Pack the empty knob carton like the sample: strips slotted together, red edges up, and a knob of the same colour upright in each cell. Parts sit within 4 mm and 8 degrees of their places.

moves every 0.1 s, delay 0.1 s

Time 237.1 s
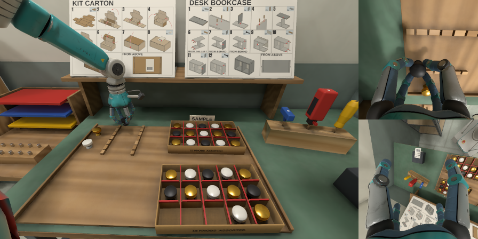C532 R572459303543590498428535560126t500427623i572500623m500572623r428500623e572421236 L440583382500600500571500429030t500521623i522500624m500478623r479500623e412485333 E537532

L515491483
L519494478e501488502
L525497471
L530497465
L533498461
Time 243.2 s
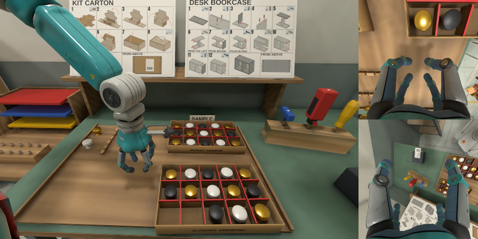C532 R573460304543590498429535561126t500427623i572500623m500572623r428500623e572422237 L468583324500600499571499429039t500526623i526500624m500474623r474500623e420480337 E537532

L453499527501500500500
L453499526t500501500i501500500m500499500r499500500
L453499527
L453499527m500499500r499500500
L453499527
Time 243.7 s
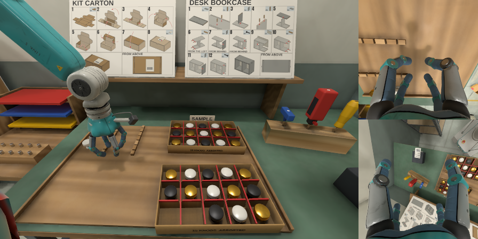C532 R572459303543590498428535560126t500427623i572500623m500572623r428500623e572421236 L442582337500600500571500430041t500527623i527500624m500473623r473500624e402470329 E537532

L453499526t500501500i501500500m500499500
L454499526
L456499525
L463500521e494500496
L471502516e498503499
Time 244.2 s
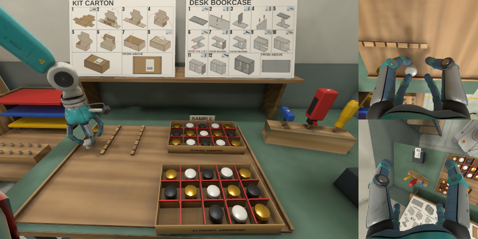C532 R572459303543590498428535560126t500427623i572500623m500572623r428500623e572421236 L417582351501600500572499430043t500528623i528500624m500472623r472500624e393467324 E537532

L482504510
L491506505
L497505501
L499502500
hold
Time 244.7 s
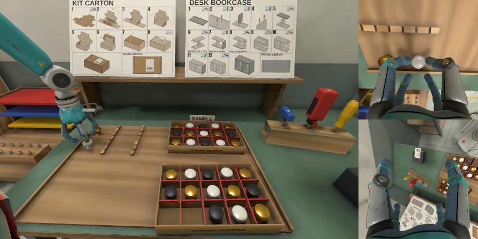C532 R572459303543590498428535560126t500427623i572500623m500572623r428500623e572421236 L410585355501600500571499430043t500528623i528500624m500472623r472500624e393469324 E537532

L500499499
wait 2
L500506499t500498499i497500499m500502499r502500499
L500513498t500498500i498500500m500502500r501500500
L499515498r501500500
L499511500
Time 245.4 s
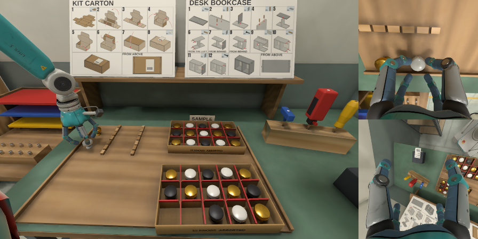C532 R572459303543590498428535560126t500427623i572500623m500572623r428500623e572421236 L410588355500600500571499430041t500527623i526500623m500473623r473500623e394471324 E537532

L500506500
hold
hold
Lt500495500i494500500m500505500r505500500
Lt500494500m500506500
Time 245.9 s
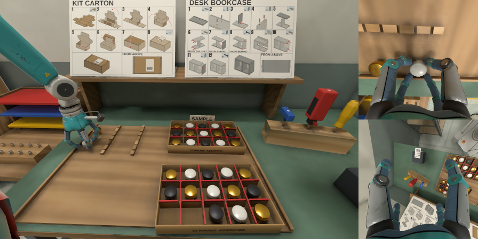C532 R572459303543590498428535560126t500427623i572500623m500572623r428500623e572421236 L410592355500600500571500430039t500526623i526500624m500474623r474500623e395474325 E537532

Lt500494500i493500500r506500500
Lt500500499i499500499m500506500r506500500
Lt500499499i497500498m500502499r501500499
Lt500494498i491500496m500507497r506500497
Lt500492497i489500496m500508496r507500496
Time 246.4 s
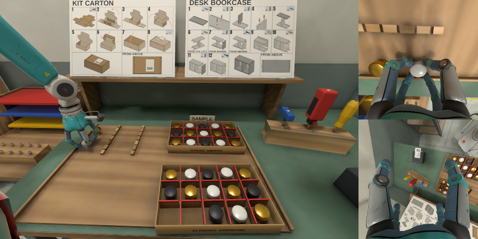C532 R572459303543590498428535560126t500427623i572500623m500572623r428500623e572421236 L410592355500600500571500430031t500523623i522500624m500478624r478500624e395474325 E537532

Lt500494498i491500497m500507497r506500497
Lr506500498
hold
hold
L500490499
